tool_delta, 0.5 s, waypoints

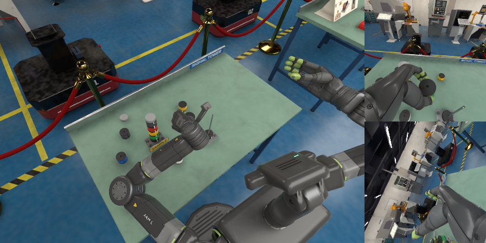R 338 408 473, -93 -7 35, 33 27 91, 96, tips 15 -12 123, 21 106 124, 4 106 125, -13 107 122, -28 104 102. L 36 709 497, 35 77 53, 84 0 -55, 42, tips 15 -18 124, 24 -75 125, 6 -75 125, -10 -43 56, -22 -42 51. Base. Camera 970, 1 83 56, 100 -1 0

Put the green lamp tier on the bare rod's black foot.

R500499500500500500500 L561552556507499491484t503477494i499511498m500513497r500500500l501501500 B500500500
